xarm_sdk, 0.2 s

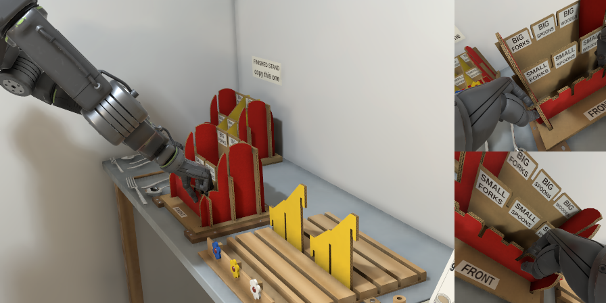R 516 -116 47, 10 0 -99, 96 -28 10, 2, tips 13 29 104, 21 42 106, 6 44 105, -9 36 47, -18 35 43. L 547 57 58, -4 -30 -95, -98 19 -1, 0, tips 12 -29 104, 14 -44 106, 6 -37 53, -8 -35 47, -18 -35 43. Base. Camera -193 -1320 612, 53 79 -31, 82 -57 -6
right.set_servo_cartesian([516.3, -115.7, 47.4, 174.4, -1.4, 73.9])
right.set_gripper_position(23)
right.move_thumb(12.7, 28.5, 104.2)
right.move_index(20.7, 42.5, 105.6)
right.move_middle(6.1, 44.1, 105.3)
right.move_ring(-8.9, 36.2, 47.0)
right.move_little(-18.3, 34.8, 42.8)
left.set_servo_cartesian([547.4, 56.8, 58.3, -179.2, -17.8, -101.1])
left.set_gripper_position(0)
left.move_thumb(12.4, -29.4, 104.2)
left.move_index(13.8, -44.1, 105.5)
left.move_middle(5.6, -37.3, 53.2)
left.move_ring(-8.4, -35.2, 46.9)
left.move_little(-18.2, -34.8, 42.7)
base.move(0.0, 0.0, 0.0)

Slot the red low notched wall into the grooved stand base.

right.set_servo_cartesian([516.7, -115.6, 46.5, 174.4, -1.4, 73.8])
right.set_gripper_position(40)
right.move_thumb(12.7, 27.6, 104.2)
right.move_index(20.7, 44.8, 106.6)
right.move_middle(6.0, 45.3, 105.0)
right.move_ring(-9.1, 36.4, 46.9)
right.move_little(-18.0, 34.8, 42.8)
left.set_servo_cartesian([547.6, 56.4, 58.2, -179.2, -17.8, -101.1])
left.move_thumb(12.5, -28.4, 103.6)
left.move_index(13.8, -45.9, 104.9)
left.move_middle(5.6, -37.4, 53.1)
left.move_ring(-8.6, -35.1, 47.1)
left.move_little(-17.9, -34.8, 42.6)
